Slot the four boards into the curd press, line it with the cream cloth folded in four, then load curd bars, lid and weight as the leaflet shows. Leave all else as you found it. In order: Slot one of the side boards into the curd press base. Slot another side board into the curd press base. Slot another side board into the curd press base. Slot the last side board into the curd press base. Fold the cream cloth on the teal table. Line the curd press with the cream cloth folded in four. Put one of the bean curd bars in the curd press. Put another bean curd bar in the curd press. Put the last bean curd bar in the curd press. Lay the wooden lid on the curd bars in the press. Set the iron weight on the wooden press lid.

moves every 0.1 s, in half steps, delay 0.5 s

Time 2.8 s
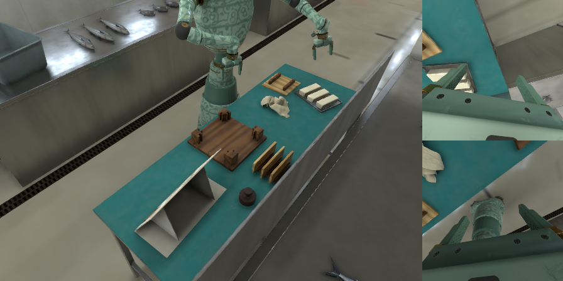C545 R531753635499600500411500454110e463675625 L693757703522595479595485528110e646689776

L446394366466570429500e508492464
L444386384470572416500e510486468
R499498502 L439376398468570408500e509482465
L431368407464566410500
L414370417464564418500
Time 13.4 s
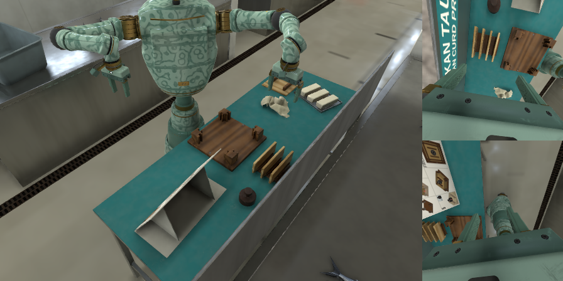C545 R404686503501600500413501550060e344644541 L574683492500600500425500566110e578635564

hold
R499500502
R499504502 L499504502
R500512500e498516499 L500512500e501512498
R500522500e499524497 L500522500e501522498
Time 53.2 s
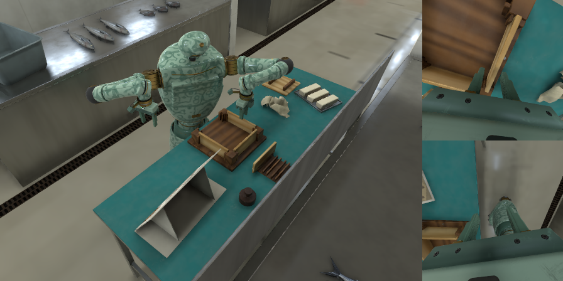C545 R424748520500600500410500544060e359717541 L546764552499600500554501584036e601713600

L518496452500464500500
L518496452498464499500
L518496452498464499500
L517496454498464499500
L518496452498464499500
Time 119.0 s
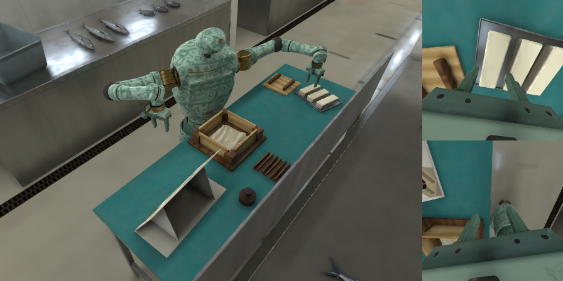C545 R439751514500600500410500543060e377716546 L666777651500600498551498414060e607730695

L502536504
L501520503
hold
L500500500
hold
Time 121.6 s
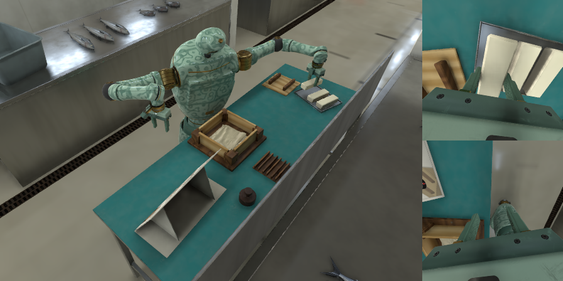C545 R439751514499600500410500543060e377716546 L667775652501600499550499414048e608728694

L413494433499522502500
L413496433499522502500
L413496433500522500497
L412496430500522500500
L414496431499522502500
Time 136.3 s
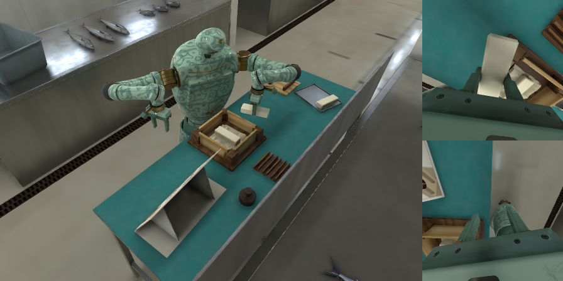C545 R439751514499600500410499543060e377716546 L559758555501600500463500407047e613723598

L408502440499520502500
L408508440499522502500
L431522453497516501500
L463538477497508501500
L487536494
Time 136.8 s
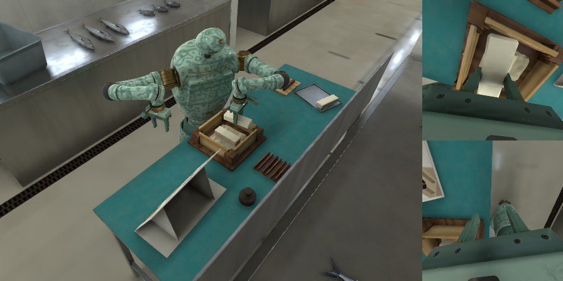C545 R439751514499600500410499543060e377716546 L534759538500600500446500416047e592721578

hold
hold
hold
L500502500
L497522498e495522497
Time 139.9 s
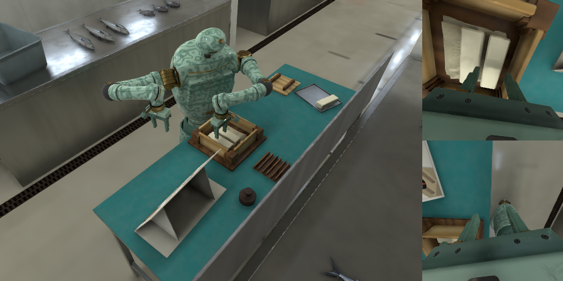C545 R439751514500600500410500543060e377716546 L514768525501600499435500424056e571724568

L594504554501480498500
L594504554503480499500
L595506555502480501500
L597506554500480500500e570516579
L595504553501480498500e561514581
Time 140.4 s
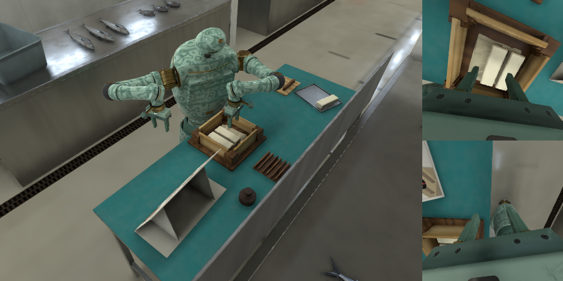C545 R439751514500600500410500543060e377716546 L532759535500600499445499416060e590721577

L594504554501480498500
L594504554501480498500
L594504554502480501500
L595504553502480501500
L595504553500480500500
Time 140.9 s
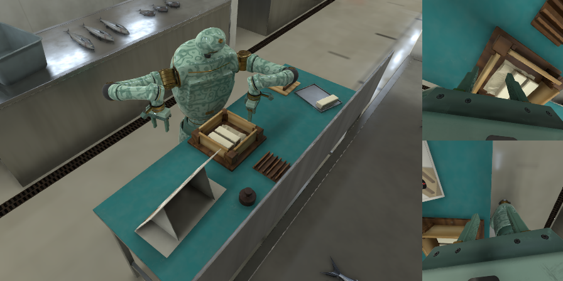C545 R439751514500600500410500543060e377716546 L558760549500600498462499408060e611724596

L593504551501480498500
L592504553501480498500
L592502553500482500500
L593502551500482500500
L593502551500480500500
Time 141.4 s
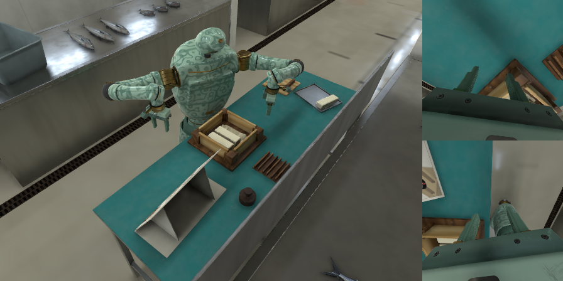C545 R439751514500600500410500543060e377716546 L584761563500600499479499402060e624726621

L593504551501480498500
L593504551501480498500
L593502551500480500500
L593502551500480500500
L593502551499480497500
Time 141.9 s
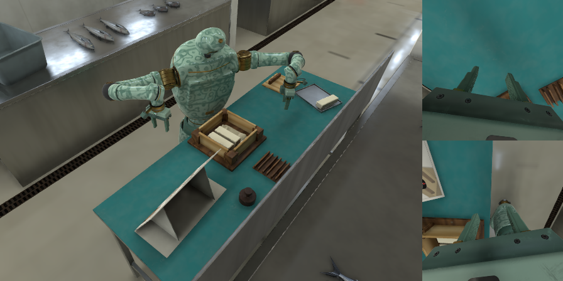C545 R439751514500600500410500543060e377716546 L609762577500600498497498400060e627726646

L593502551499480497500
L594502550500482500500
L594502550500482500500
L594502550499480497500
L594502550499480497500
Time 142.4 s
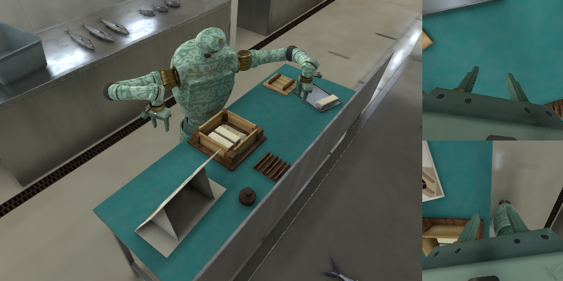C545 R439751514500600500410500543060e377716546 L635763591499600499516499401060e625727662

L594502550501480498500
L595504548501480498500
L586514544499482497500
L572530537499486497500
L549546524501490498500
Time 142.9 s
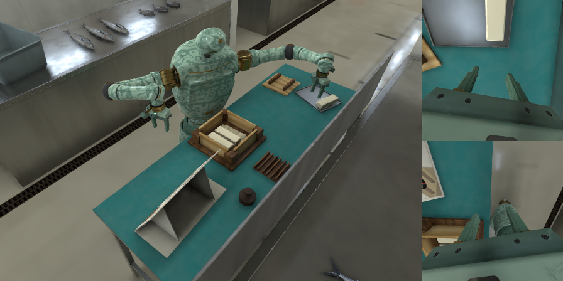C545 R439751514500600500410500543060e377716546 L660764605500600498534498406060e623727666

L522554507
L506544499
hold
L498502499498500499500
hold
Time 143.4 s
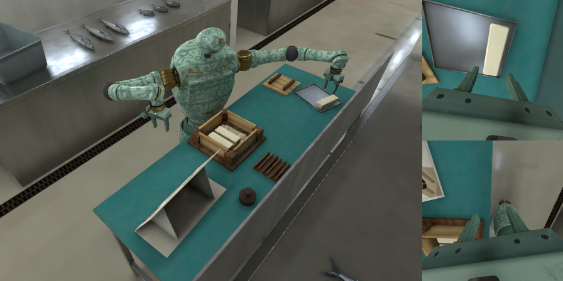C545 R439751514500600500410500543060e377716546 L684768618500600498549498413060e625727660

hold
L502518501
L501536503
L501544503
L502544504
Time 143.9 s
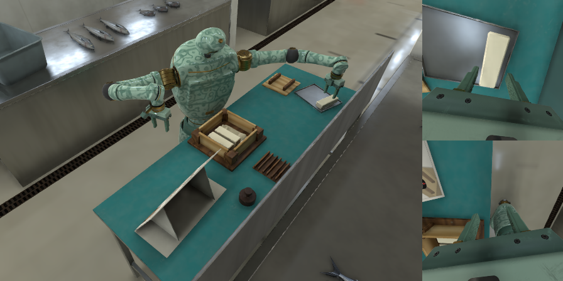C545 R439751514500600500410500543060e377716546 L686776619500600498551498414060e625729659

L503544502
L502538501
L499522502
L499506502
hold
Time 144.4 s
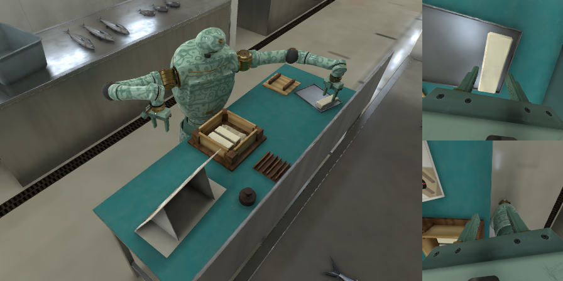C545 R439751514500600500410500543060e377716546 L686782619500600498551498414060e625731660

hold
L500498500500500500497
hold
L499498502500500500497
hold
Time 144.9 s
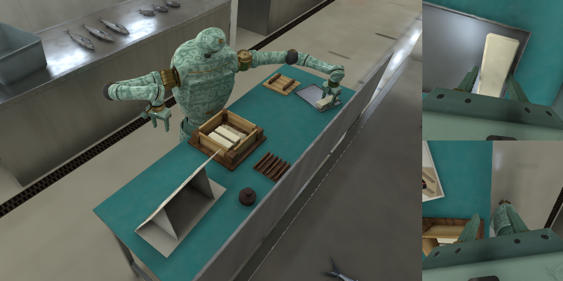C545 R439751514500600500410500543060e377716546 L687791620500600498551498414060e625732660

L499500502500500500497
L500500500
L500500500500500500497
hold
L500498500500500500497
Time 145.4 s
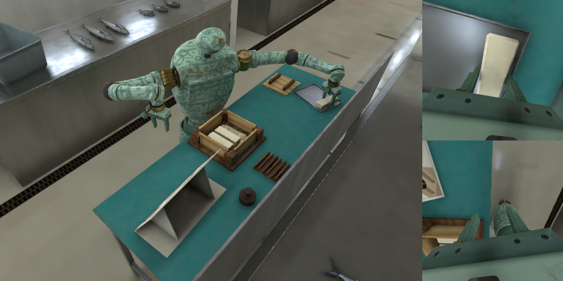C545 R439751514500600500410500543060e377716546 L687791620500600498551498414054e625732660

hold
L500494500500500500497
L499472502
L500444500500500500497
L499418502
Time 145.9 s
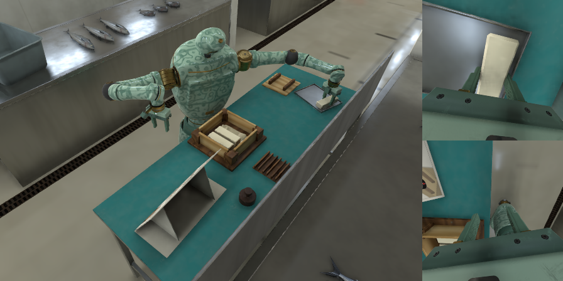C545 R439751514500600500410500543060e377716546 L687791620500600498551498414050e625732659

L496406499500500500497
L485404494
L467410485500502500500
L443430473501512498500
L421450463502524501500
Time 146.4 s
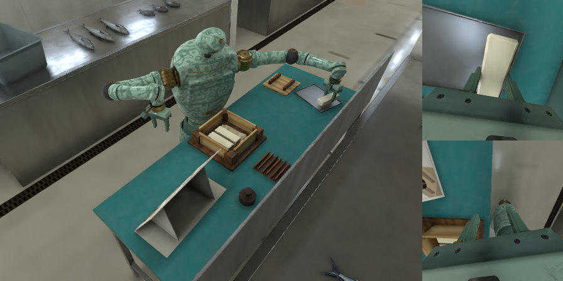C545 R439751514499600500410500543060e377716546 L687783620500600499551499414048e625731659

L406472457502528501497
L400486456500526500500
L397494456499524502500
L397496456501522503500
L398496455501524503500
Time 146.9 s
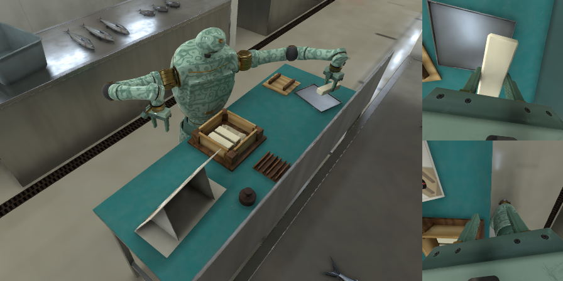C545 R439751514499600500410499543060e377716546 L680762617501600499548499412048e625727661

L398494455501524503500
L398494455500524500500
L398496455500524500500
L400496456501524503500
L400496456501524503500e511494459
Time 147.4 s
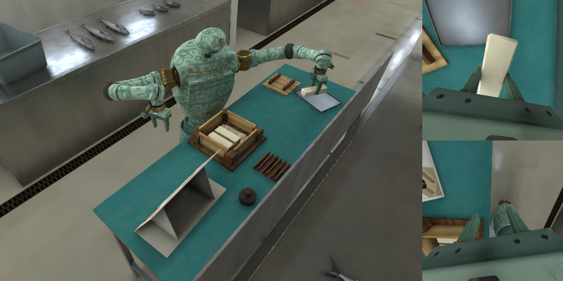C545 R439751514499600500410499543060e377716546 L652758603501600499524499403047e623727667

L398498455499524502500e509492448
L398498455500524500500e510500439
L400500456502524501500
L400500456499524502500
L400498456499524502500
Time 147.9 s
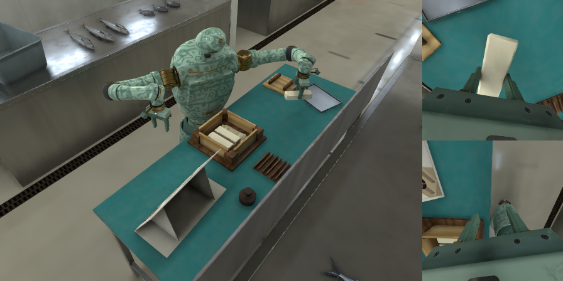C545 R439751514499600500410499543060e377716546 L625758591501600499502499400047e625727661

L398500457500524500500
L400500456500524500500
L401502454501524503500
L400502456501524503500
L398502455500524500500
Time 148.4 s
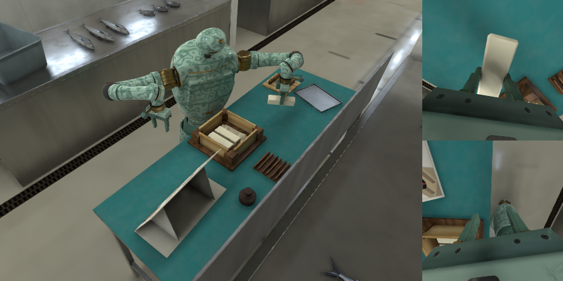C545 R439751514499600500410499543060e377716546 L598758578501600499480499402047e627727644

L398502455500524500500
L400502456499524502500
L400502456499524502500
L398504455499524502500
L401508454500524500500
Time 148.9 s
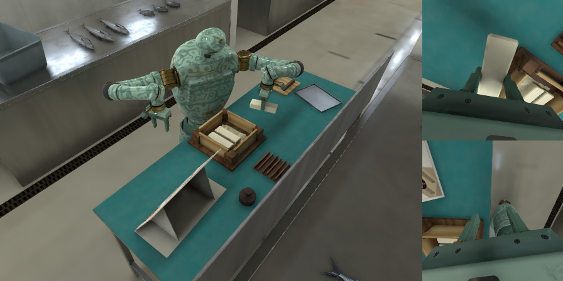C545 R439751514499600500410499543060e377716546 L572758566501600499459500409047e622727617

L409514460500524500500
L439528476
L472540491
L491528499499502502500
L497508501
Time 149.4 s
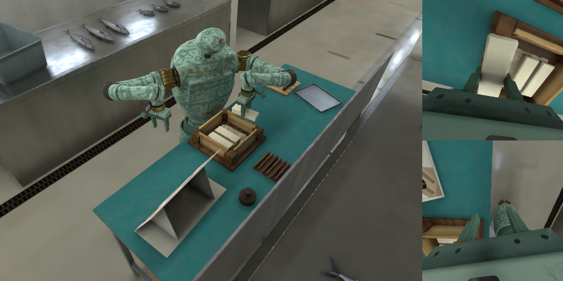C545 R439751514499600500410499543060e377716546 L545760554501600499440500420047e607726591

hold
L499498502
L499502502
L497520501502500501500
L497538501504498501500e496536499
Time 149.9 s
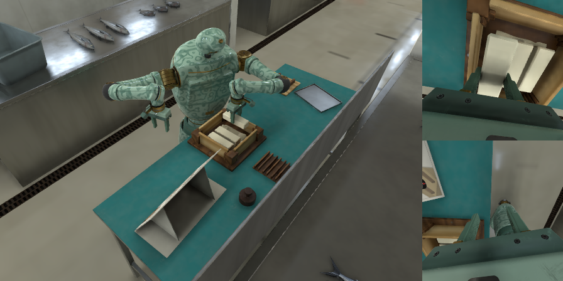C545 R439751514499600500410499543060e377716546 L534767549501600499434500425047e597730581

L498548499504498501500e494540501
L498546499
L497542501
L499536502500500500500
L499534502
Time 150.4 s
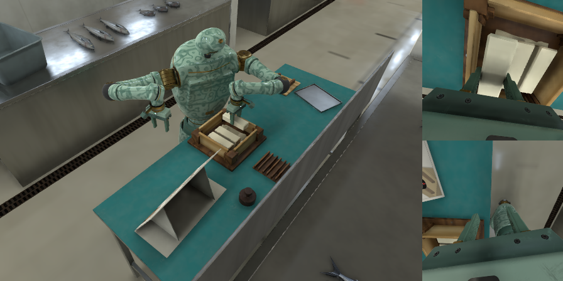C545 R439751514500600500410500543060e377716546 L534769549500600499433500425047e597731581

L499532502
L500518500
hold
hold
L499502502500500500507
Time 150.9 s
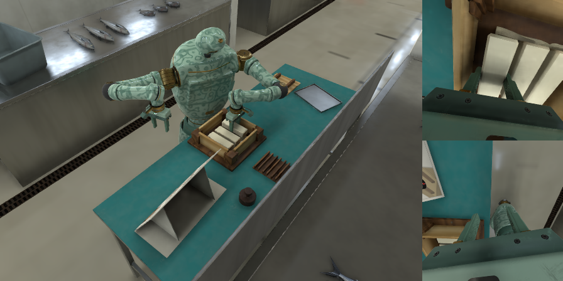C545 R439751514500600500410500543060e377716546 L534782548500600502434501425047e596740582

hold
hold
hold
L502494501
L502470501
L500442500
